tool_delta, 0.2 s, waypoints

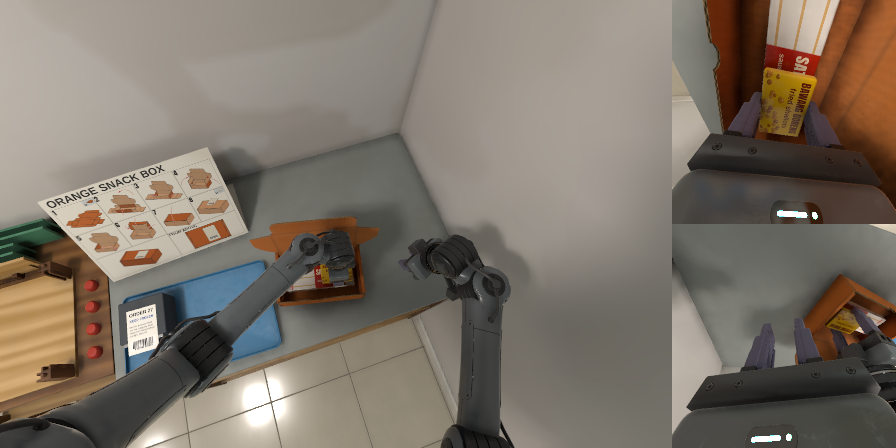R 191 817 231, -20 95 24, -76 0 -65, 30. L 3 918 225, 0 100 0, -12 0 99, 59. Base. Head 12 68. Camera 977, 0 93 38, 100 0 0

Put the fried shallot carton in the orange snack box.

R500500500 L501500516500500501518 B500500500 E499500
